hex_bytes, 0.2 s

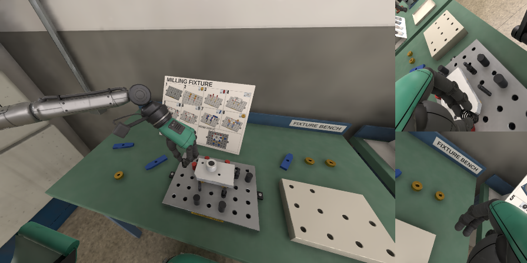R 494 301 131, 0 100 0, 42 0 91, 48, tips 15 15 124, 24 78 126, 6 78 125, -10 40 66, -21 39 60. L -53 339 259, -1 100 0, -94 -1 33, 7, tips 15 -35 125, 24 -57 125, 6 -57 125, -10 -42 56, -22 -42 51. Base. Head 15 35. Camera 475, -2 65 76, 100 2 0

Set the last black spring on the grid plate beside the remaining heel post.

8008008008008008008008008008008008008008008008008008008008008008008CE5F37DB80080F9A5FFF800800800800800800800800800800800800800800800800800800800800
